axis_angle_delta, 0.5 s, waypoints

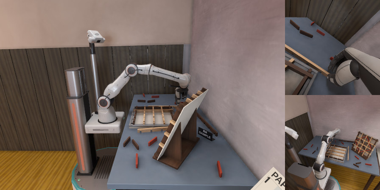R 692 90 52, 0 7 -100, 6 100 7, 13, tips 21 49 177, 34 84 178, 9 83 178, -14 57 94, -30 55 84. Base. Camera 428 -1278 554, -4 96 -29, 100 3 -3

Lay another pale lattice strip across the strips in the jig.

position: 0.1 0.0 -2.5; rotation: 0.17 -0.98 -0.06 0.4; gripper: 1.3; thumb: 0.0 0.0 0.0; ring: 0.0 0.0 0.0; little: 0.0 0.1 0.0
base: 0.0 0.0 0.0
